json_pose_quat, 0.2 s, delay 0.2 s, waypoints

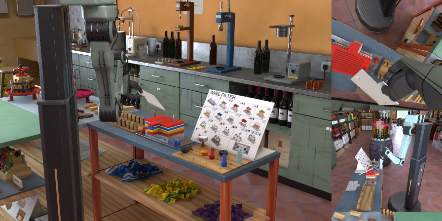R 209 495 237, 68 58 -45, -52 -4 -85, 0, tips 21 48 147, 30 68 149, 8 67 148, -13 52 67. Base. Camera 353 -1784 763, 0 96 -27, 100 0 -1
{"arm": {"position": [0.209, 0.495, 0.237], "rotation": [0.506, -0.706, 0.474, -0.143], "gripper": 0.000, "thumb": [0.021, 0.048, 0.147], "index": [0.030, 0.068, 0.149], "middle": [0.008, 0.067, 0.148], "ring": [-0.013, 0.052, 0.067]}, "base": [0.000, 0.000, 0.000]}

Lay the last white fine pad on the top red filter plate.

{"arm": {"position": [0.251, 0.417, 0.212], "rotation": [0.572, -0.718, 0.352, -0.181], "thumb": [0.021, 0.057, 0.143], "index": [0.029, 0.064, 0.147], "middle": [0.008, 0.064, 0.146]}, "base": [0.000, 0.000, 0.001]}
